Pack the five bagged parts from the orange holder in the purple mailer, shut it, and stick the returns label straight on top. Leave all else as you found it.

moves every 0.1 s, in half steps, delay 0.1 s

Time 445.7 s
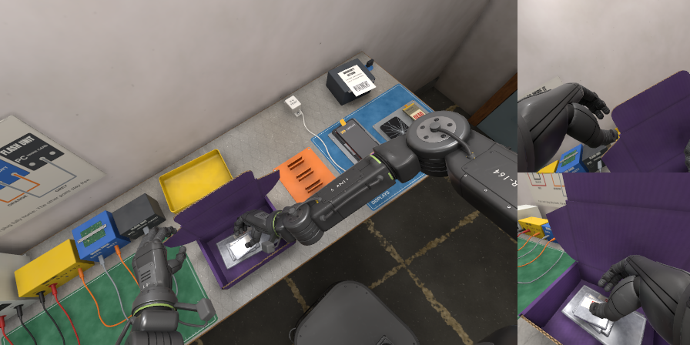C565 R473672283452578460438502579027t512519604i517559605m503559605r489560602l477561592e571614313 L447625277501585552547545424027t513480605i518441606m503441605r490440602l477438592e445609159

R590524446531500526500e574568478 L547498597489492511500
R574536453524500522500 L540518578490494510500
R547546468515500513500 L525536551493496507500
R523550483 L511544526
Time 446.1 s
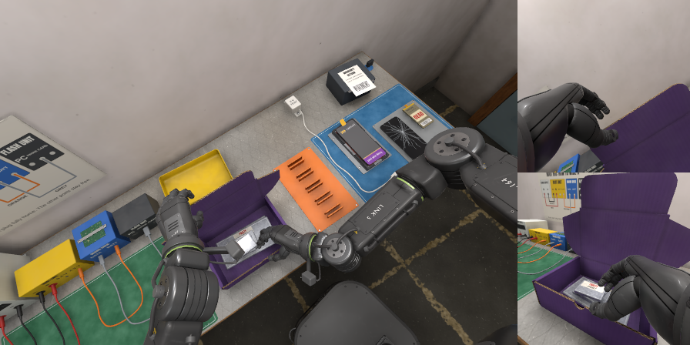C565 R486677275441576474440479577027t512519604i517559605m503559605r489560602l477561592e584624310 L454625293494589545548542423027t513480605i518441606m503441605r490440602l477438592e445614183

R509548492 L501544510
R504536496 L499534501
R503520497
hold
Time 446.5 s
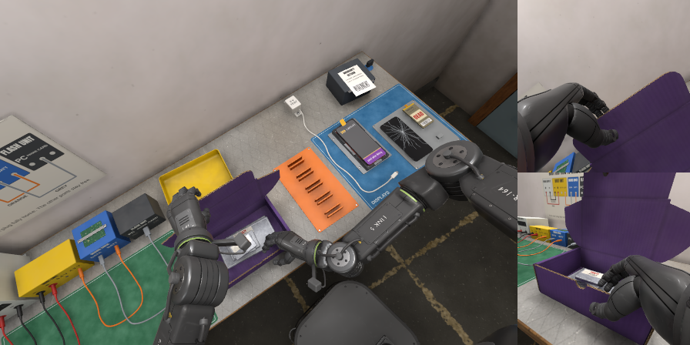C565 R488684274440576476440477576027t512519604i517559605m503559605r489560602l477561592e587630307 L454632295493589544548542423027t513480605i518441606m503441605r490440602l477438592e448618186

hold
L501500499
hold
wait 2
R500498497
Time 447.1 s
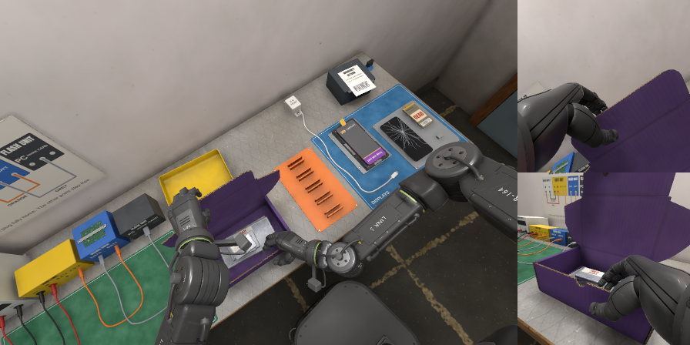C565 R488685274440576475440477576027t512519604i517559605m503559605r489560602l477561592e587631306 L454633295493589545548542423027t513480605i518441606m503441605r490440602l477438592e448618186

hold
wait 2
Rt500503500i500497500m500498500r500498500l500497500 Lt500496500i500504500m500502500r500503500l500503500
Rt500505500i500495500m500496500r500495500l500495500 Lt500494500i500506500m500505500r500505500l500505500
Ri500495500l500495500 Lt500494500i500506500r500505500l500505500
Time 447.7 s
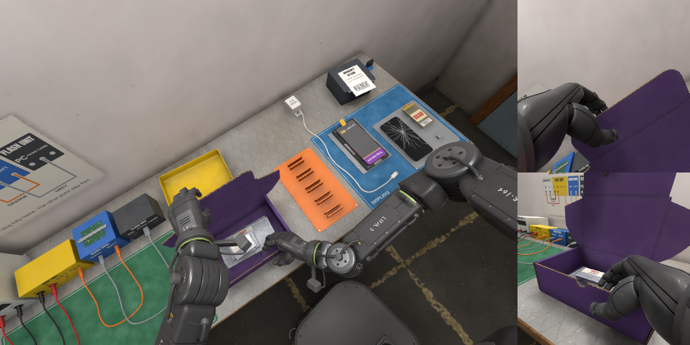C565 R488685274440576475440477576026t513520604i517559605m503559605r489559602l477561592e586631306 L454633295493589545548542423026t513480605i518442606m503441605r490441602l477439592e448618186

Rt500504500i500495500m500496500r500495500l500495500 Lt500495500i500506500m500505500r500505500l500505500
Rt500504500i500495500m500496500r500495500l500495500 Lt500495500i500506500m500505500r500505500l500506500
Ri500495500m500496500r500495500l500495500 Lt500495500i500506500m500505500r500505500l500506500
Rt500504500i500494500m500496500r500495500l500495500 Lt500495500i500507500m500505500r500505500l500506500
